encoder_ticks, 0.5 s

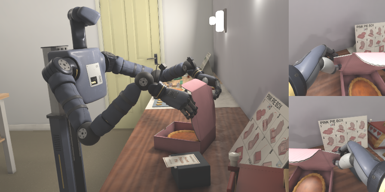R joints 37 19 -11 103 26 -78 54, 657 -184 1006, 32 55 -77, 91 -40 9, 5, tips 15 35 124, 21 54 126, 4 57 125, -12 57 122, -28 57 109. L joints 62 33 -52 84 55 -52 59, 701 96 1005, 14 -62 -77, -99 -11 -10, 11, tips 15 -33 124, 21 -61 125, 4 -57 126, -13 -57 122, -27 -59 109. Torso joints 675. Base. Camera 873 -1203 1298, -36 91 -21, 93 36 -7
2464,2269,1924,3221,2342,1157,2663,5,15,35,124,21,54,126,4,57,125,-12,57,122,-28,57,109,2754,2425,1453,3006,2676,1461,2718,11,15,-33,124,21,-61,125,4,-57,126,-13,-57,122,-27,-59,109,675,0,0,2048

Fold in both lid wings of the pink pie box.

2430,2209,1898,3285,2136,1108,2829,0,17,55,117,20,41,121,4,51,123,-13,50,121,-28,50,109,2708,2409,1468,3106,2442,1367,3001,6,15,-34,124,21,-53,126,4,-55,125,-13,-52,122,-27,-53,109,675,0,0,2048
